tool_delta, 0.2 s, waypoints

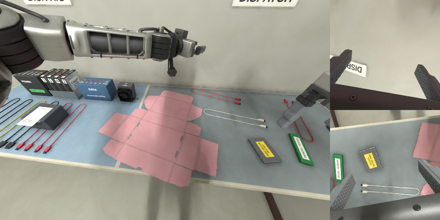R 345 219 178, 0 100 0, -100 0 0, 110. L 97 145 517, 54 20 82, -82 -10 57, 110. Base. Head 0 45. Camera 482, 0 71 71, 100 0 0

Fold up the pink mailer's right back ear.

R500500500 L509481495522490547500
